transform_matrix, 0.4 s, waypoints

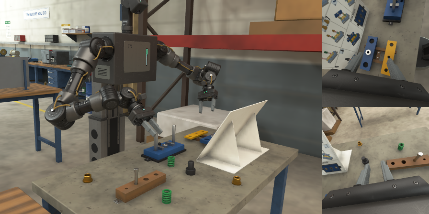R 519 -301 173, 81 2 -58, 2 -100 0, 31. L 454 247 171, 26 -52 -81, -95 1 -31, 70. Camera 1187 -1156 506, -59 78 -21, 79 61 4
right matrix: 0.579 0.023 0.815 0.519 0.017 -1.000 0.016 -0.301 0.815 0.004 -0.579 0.173; gripper: 0.031
left matrix: -0.171 -0.950 0.262 0.454 -0.855 0.011 -0.519 0.247 0.490 -0.313 -0.814 0.171; gripper: 0.070

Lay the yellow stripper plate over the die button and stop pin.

right matrix: 0.568 -0.141 0.811 0.558 -0.073 -0.990 -0.121 -0.330 0.820 0.010 -0.572 0.176
left matrix: -0.117 -0.983 0.140 0.436 -0.965 0.078 -0.252 0.231 0.237 -0.164 -0.958 0.125
